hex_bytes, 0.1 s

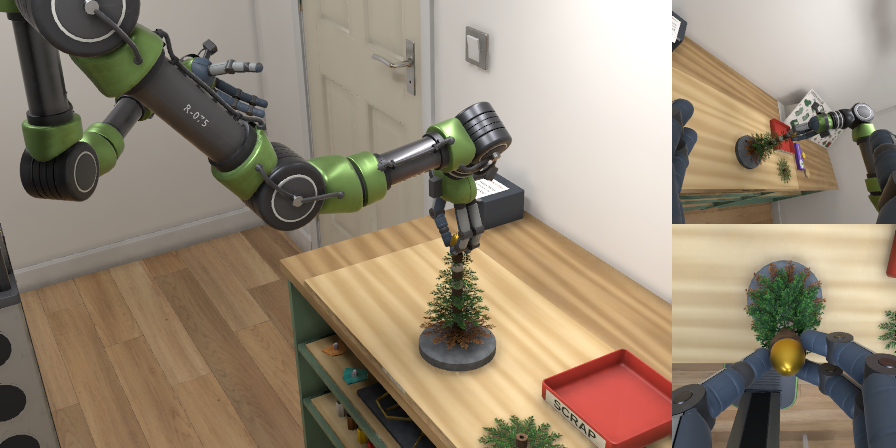R 156 774 1341, 2 100 -1, 53 -2 -85, 16, tips 0 -16 144, 12 20 147, -12 14 145. L -186 577 1623, 96 22 -15, 8 -77 -63, 126, tips 0 75 145, 12 -74 147, -12 -74 147. Base. Camera 1005, -3 48 88, 100 6 0

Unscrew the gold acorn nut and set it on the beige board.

80080080080E802599FCC8008008008008008008008008008027FD806800800800000800800800800800800800800800800800800
